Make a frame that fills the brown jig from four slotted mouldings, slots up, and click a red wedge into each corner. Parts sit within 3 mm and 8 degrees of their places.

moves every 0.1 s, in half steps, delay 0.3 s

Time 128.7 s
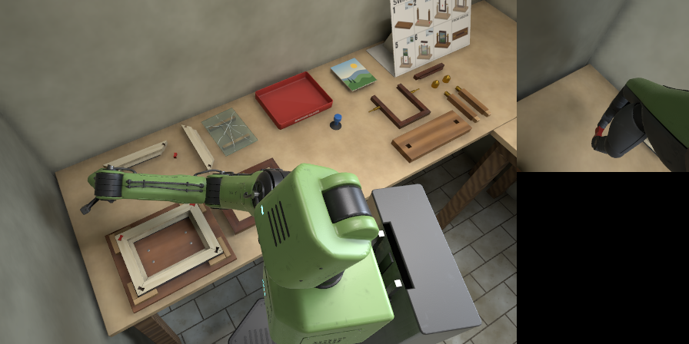C557 R388757388499600504431497573005t515531624i516559625m507545564r490542557e477730378

B443496574
B447496568
R500504498 B453497561
B459498551
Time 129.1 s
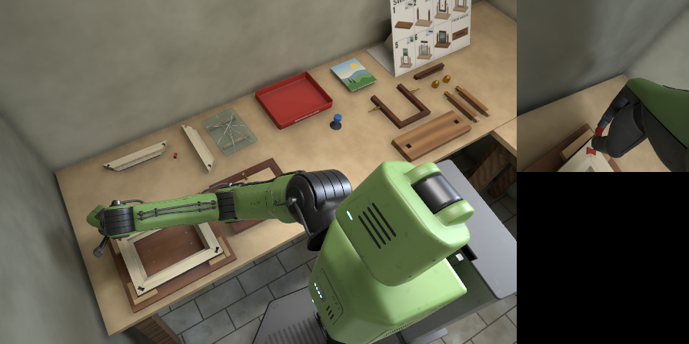C557 R397756357498600504417497555005t515531624i516559625m507545564r490542557e485729368

R498506498500500500500 B468498540
B477499530
R498504498 B487499517
R496504500
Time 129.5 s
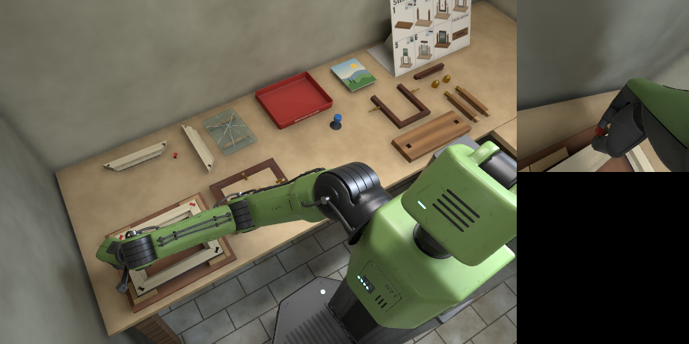C557 R409756335498600503408497538005t515531624i516559625m507545564r490542557e494730362

hold
hold
hold
R502502498
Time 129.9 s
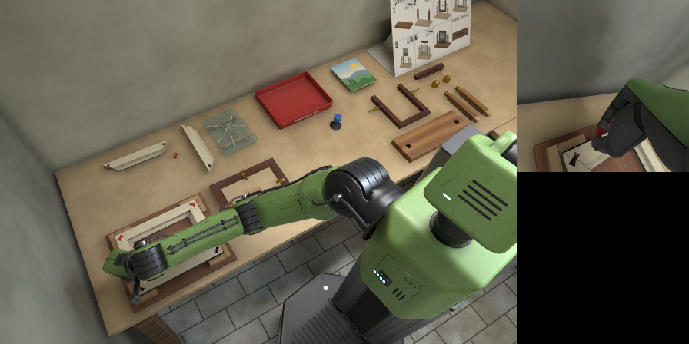C557 R414756329497600503406496533005t515531624i516559625m507545564r490542557e497729361

hold
hold
hold
hold
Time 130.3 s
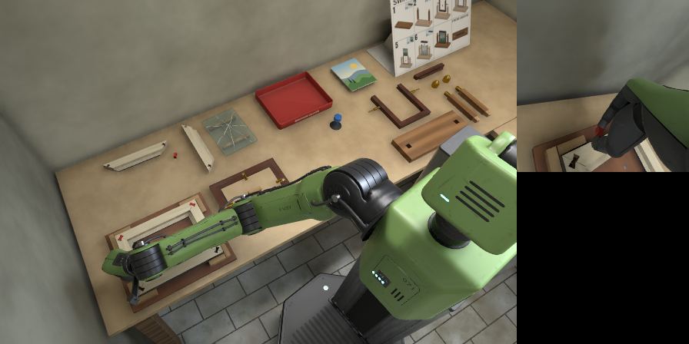C557 R413757329497600503406496533005t515531624i516559625m507545564r490542557e496729361

hold
R511506491 B500500500
R523510484498498498500
R529520482498498498500
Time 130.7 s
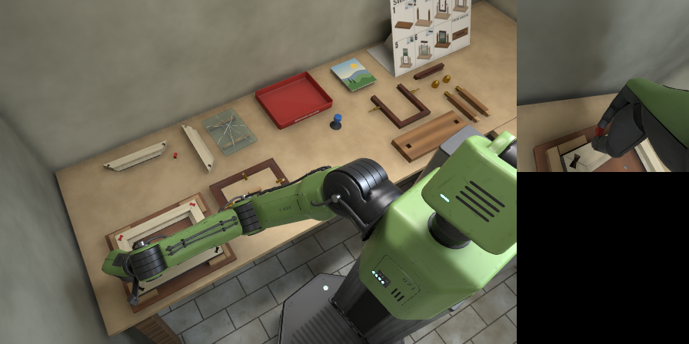C557 R413757329497600503406496533005t515531624i516559625m507545564r490542557e496729361

R529526484496498498500
R523524488498498498500
R515518491498498498500
R509512493
